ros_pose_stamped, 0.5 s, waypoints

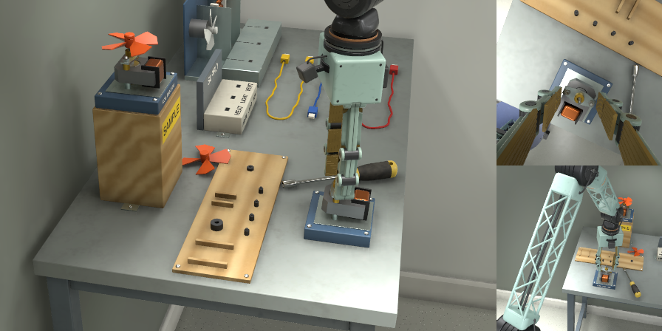R 676 -265 103, 0 0 -100, 32 -95 0, 66. Camera 623 938 841, 15 -84 -52, -98 -19 2
pose: {position: {x: 0.6761, y: -0.2651, z: 0.1030}, orientation: {x: 0.987, y: 0.161, z: 0.000, w: 0.001}}
gripper: {position: 0.0658}

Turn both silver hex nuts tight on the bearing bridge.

pose: {position: {x: 0.6761, y: -0.2652, z: 0.1017}, orientation: {x: 0.985, y: -0.170, z: 0.000, w: 0.001}}
gripper: {position: 0.0758}
